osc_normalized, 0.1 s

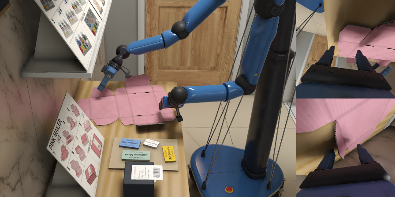R 768 -96 42, 58 40 -71, 1 87 50, 70. L 451 110 36, 3 -71 -71, 100 1 3, 68. Base. Camera 795 1629 1061, -13 -83 -53, -99 15 1

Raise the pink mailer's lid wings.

[-0.001, 0.006, -0.008, 0.000, 0.000, 0.000, 0.36, -0.001, 0.000, -0.016, 0.000, 0.000, 0.000, 0.41, 0.000, 0.000, 0.000]
